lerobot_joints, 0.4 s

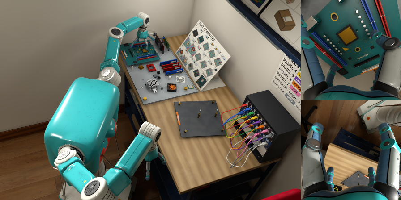R joints 123 66 -82 114 -55 92 149, 367 -177 242, 0 -1 -100, -24 97 -1, 126, tips 0 -73 123, 72 0 123, 0 72 123, -72 0 123. L joints 115 127 -127 48 -75 87 -107, 110 843 83, 0 1 -100, 69 -72 0, 100, tips 0 57 123, 96 0 109, 0 -56 123, -96 0 109. Torso joints 316. Base. Camera 454 -805 1326, -10 67 -73, 98 21 5
{"right_j1.pos": 123.4, "right_j2.pos": 66.4, "right_j3.pos": -82.1, "right_j4.pos": 113.6, "right_j5.pos": -54.8, "right_j6.pos": 92.2, "right_j7.pos": 149.3, "right_grip.pos": 100, "right_thumb_x.pos": 0.0, "right_thumb_y.pos": -72.6, "right_thumb_z.pos": 123.2, "right_index_x.pos": 72.4, "right_index_y.pos": 0.0, "right_index_z.pos": 123.3, "right_middle_x.pos": 0.0, "right_middle_y.pos": 72.4, "right_middle_z.pos": 123.3, "right_ring_x.pos": -72.4, "right_ring_y.pos": 0.0, "right_ring_z.pos": 123.3, "left_j1.pos": 115.5, "left_j2.pos": 127.1, "left_j3.pos": -127.2, "left_j4.pos": 47.9, "left_j5.pos": -74.6, "left_j6.pos": 86.9, "left_j7.pos": -106.9, "left_grip.pos": 79, "left_thumb_x.pos": 0.0, "left_thumb_y.pos": 56.6, "left_thumb_z.pos": 123.3, "left_index_x.pos": 96.2, "left_index_y.pos": 0.0, "left_index_z.pos": 108.5, "left_middle_x.pos": 0.0, "left_middle_y.pos": -56.5, "left_middle_z.pos": 123.4, "left_ring_x.pos": -96.2, "left_ring_y.pos": 0.0, "left_ring_z.pos": 108.5, "t1.pos": 315.5, "forward.pos": 0.0, "left.pos": 0.0, "turn_left.pos": 0.0}

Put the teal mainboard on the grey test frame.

{"right_j1.pos": 123.4, "right_j2.pos": 66.4, "right_j3.pos": -82.1, "right_j4.pos": 113.6, "right_j5.pos": -54.8, "right_j6.pos": 92.2, "right_j7.pos": 149.3, "right_grip.pos": 100, "right_thumb_x.pos": 0.0, "right_thumb_y.pos": -72.5, "right_thumb_z.pos": 123.2, "right_index_x.pos": 72.3, "right_index_y.pos": 0.0, "right_index_z.pos": 123.3, "right_middle_x.pos": 0.0, "right_middle_y.pos": 72.3, "right_middle_z.pos": 123.3, "right_ring_x.pos": -72.3, "right_ring_y.pos": 0.0, "right_ring_z.pos": 123.3, "left_j1.pos": 120.1, "left_j2.pos": 126.4, "left_j3.pos": -140.0, "left_j4.pos": 48.8, "left_j5.pos": -69.6, "left_j6.pos": 79.7, "left_j7.pos": -106.7, "left_grip.pos": 79, "left_thumb_x.pos": 0.0, "left_thumb_y.pos": 56.8, "left_thumb_z.pos": 123.3, "left_index_x.pos": 96.3, "left_index_y.pos": 0.0, "left_index_z.pos": 108.5, "left_middle_x.pos": 0.0, "left_middle_y.pos": -56.5, "left_middle_z.pos": 123.6, "left_ring_x.pos": -96.3, "left_ring_y.pos": 0.0, "left_ring_z.pos": 108.5, "t1.pos": 315.5, "forward.pos": -0.1, "left.pos": 0.0, "turn_left.pos": 0.0}
